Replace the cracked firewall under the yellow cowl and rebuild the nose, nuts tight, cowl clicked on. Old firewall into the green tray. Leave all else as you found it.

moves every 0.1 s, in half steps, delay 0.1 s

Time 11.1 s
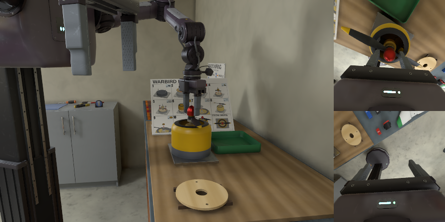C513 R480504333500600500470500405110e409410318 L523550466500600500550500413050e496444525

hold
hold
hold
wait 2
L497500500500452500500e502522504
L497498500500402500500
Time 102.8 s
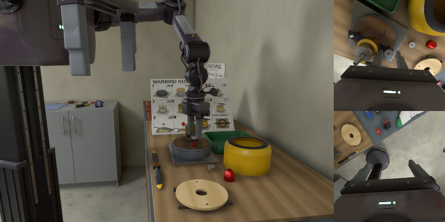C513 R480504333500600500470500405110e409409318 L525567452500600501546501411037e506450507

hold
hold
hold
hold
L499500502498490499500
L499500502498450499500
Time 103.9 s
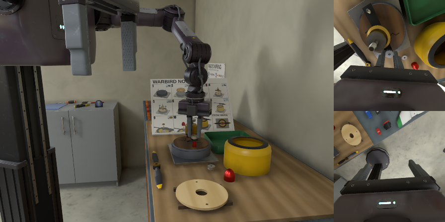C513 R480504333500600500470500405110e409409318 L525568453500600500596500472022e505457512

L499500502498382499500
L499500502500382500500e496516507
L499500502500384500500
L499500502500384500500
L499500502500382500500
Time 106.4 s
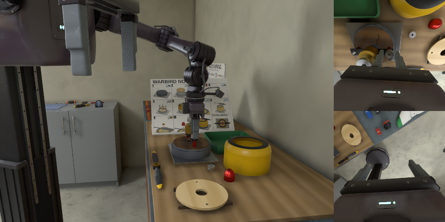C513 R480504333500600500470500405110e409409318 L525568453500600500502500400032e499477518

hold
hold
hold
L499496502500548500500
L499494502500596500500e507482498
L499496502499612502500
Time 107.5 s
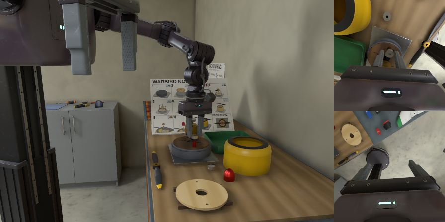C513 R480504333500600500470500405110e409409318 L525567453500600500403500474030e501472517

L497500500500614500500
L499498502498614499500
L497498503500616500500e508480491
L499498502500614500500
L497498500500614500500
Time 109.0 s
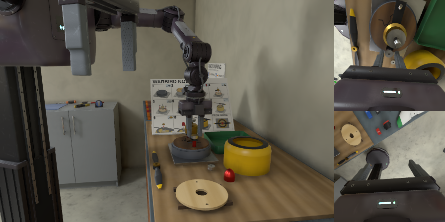C513 R480504333500600500470500405110e409409318 L525567453500600500599500513030e505457512

L499500502500614500500
L496500502500614500500
L499500502500608500480
L499500502500572500500
L499498502500534500500
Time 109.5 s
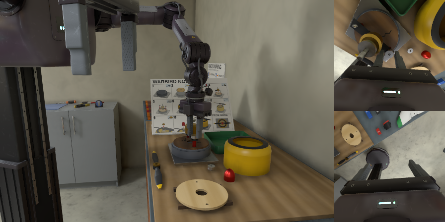C513 R480504333500600500470500405110e409410318 L525568453500600500563500422030e505454510

L497498500500512500500
hold
hold
L497498500500500500500
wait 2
L497498500500452500500
L497498500500402500500
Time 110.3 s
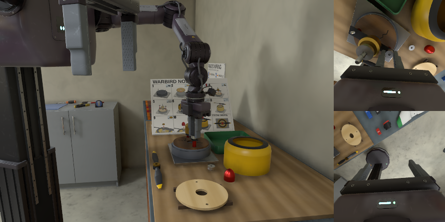C513 R480504333500600500470500405110e409410318 L525568453500600500555500417022e506453509

L497498500498384499500e496518510
L497498500498384499500
L498498499500384500500
L500498500500384500500
L500498500498384499500
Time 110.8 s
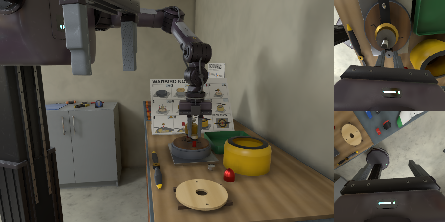C513 R480504333500600500470500405110e409409318 L525568453500600500600500504022e504459512

L500498500498384499500
L500498500500384500500e497518503
L500498500501384498500
L500498500501384498500
L502498501501384498500
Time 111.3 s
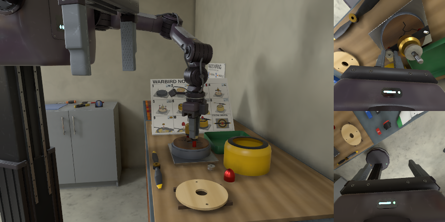C513 R480504333500600500470500405110e409409318 L524568453500600500542500591022e503464515

L502498501501384498500e498516499
L502498501501384498500
L502498501501384498500
L500498503501384498500e497516500
L500498503500384500500
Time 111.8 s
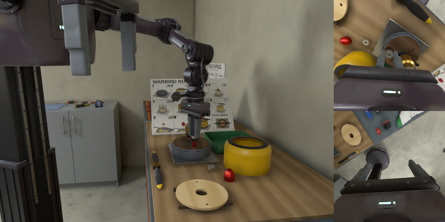C513 R480504333500600500470500405110e409409318 L524568453500600500438500578022e501470517

L500498503500384500500
L500498503501384498500e498512499
L500498503500384500500
L500498503500384500500
L499498504500384500500e501502496
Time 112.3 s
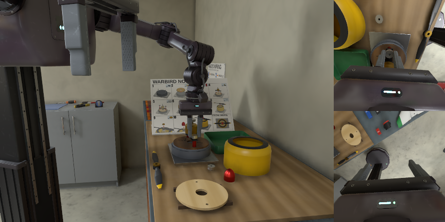C513 R480504333500600500470500405110e409409318 L525568453500600499402500480022e500473518

L497498503500384500500e504492495
L497498503502384501500
L497498503502384501500
L497498503500392500510
L497498503500426500508
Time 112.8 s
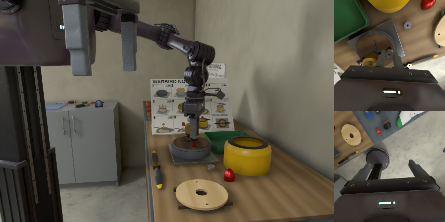C513 R480504333500600500470500405110e409409318 L525567453500600500473500404022e499475518

L499498502500464500500
L497498500500488500500
hold
hold
L499500502
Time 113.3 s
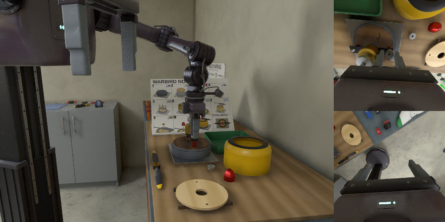C513 R480504333500600500470500405110e409409318 L525567453500600500509500400030e499477518

hold
hold
hold
L497496500500548500500e507488495
L497496500500598500500
L499496502500614500500
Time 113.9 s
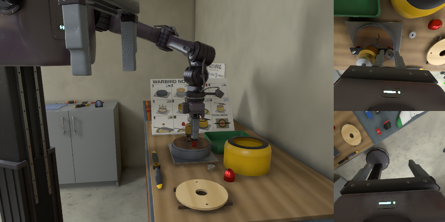C513 R480504333500600500470500405110e409409318 L525567453500600500494500400030e499476518

L497498500500616500500
L499498502498616499500e507482495
L497500503500616500500
L499498502500616500500
L497498500500614500500
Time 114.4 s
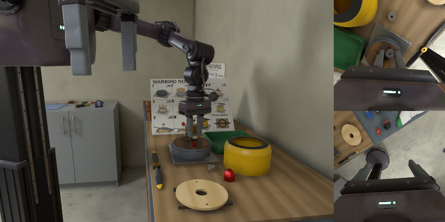C513 R480504333500600500470500405110e409409318 L525567453500600500409500459030e500472518

L497498500500616500500e508482491
L499498502498616499500
L499498502498616499500
L499500502500616500500e508480491
L499498502500616500500
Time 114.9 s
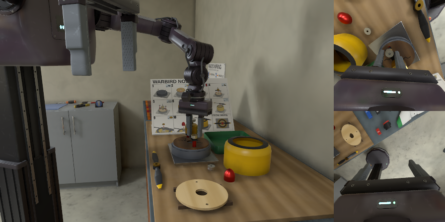C513 R480504333500600500470500405110e409409318 L525567453500600500422500563030e502468517

L497498500500616500500
L497498500500616500500
L497498500498616499500e506480490
L499500502498616499500
L499500502500616500500
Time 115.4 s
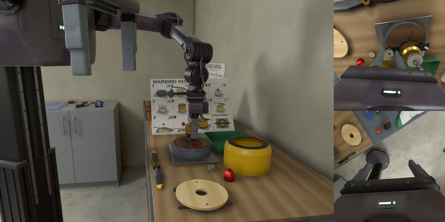C513 R480504333500600500470500405110e409409318 L525567453500600500521500598030e503462515

L499498502500616500500
L497498500500616500500e509476484
L497498500500616500500
L499498502500614500500e504492493
L499500502500616500500
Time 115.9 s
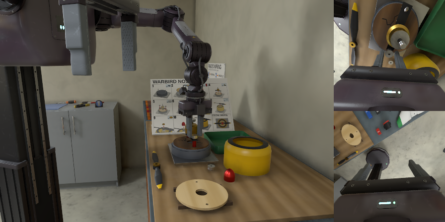C513 R480504333500600500470500405110e409409318 L525567453500600500597500526030e505456512

L497502503500616500500e503502497
L499500502500616500500
L499500502499608502480
L497498500499574502500
L497498500500534500500
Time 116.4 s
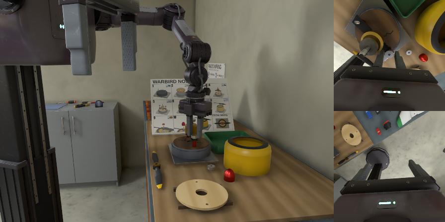C513 R480504333500600500470500405110e410409318 L525568453500600500568500427030e505455510

L497500500500512500500
hold
hold
hold
hold
L497500500500450500500
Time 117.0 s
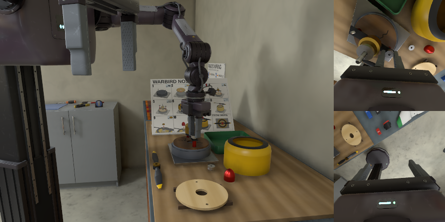C513 R480504333500600500470500405110e410409318 L525567453500600500556500417023e505454510

L497498500500402500500
L497500500500386500500
L497500500500382500500
L498500499500382500500
L498500499500382500500
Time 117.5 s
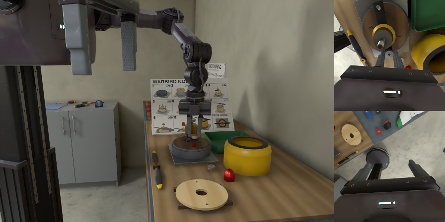C513 R480504333500600500470500405110e410409318 L525567453500600500600500493023e504459513

L500500500500384500500
L500498500500382500500e497518503
L500498500500382500500
L500498500501384498500
L500500500500384497500
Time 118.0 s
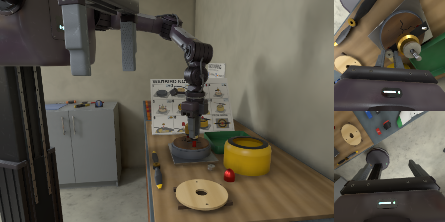C513 R480504333500600500470500405110e409409318 L524567453499600500551500586023e503465515

L502500501500384497500e496514505
L502498501500382500500
L502498501500382500500
L502498501501384498500
L500498503501384498500
